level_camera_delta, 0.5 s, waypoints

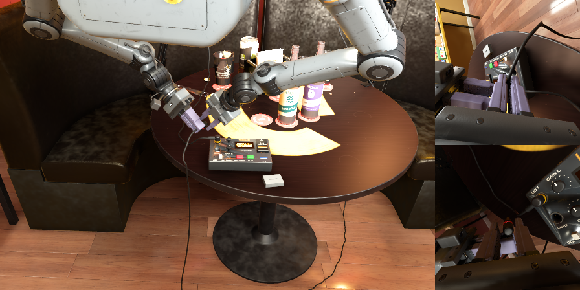R -26 625 1035, -52 76 38, 62 64 -45, 28. L -55 633 1016, 65 64 -41, -51 77 38, 10. Camera 1510, 1 57 82, 100 -1 0

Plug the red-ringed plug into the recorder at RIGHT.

R496508504499500500500 L500500501500500500490
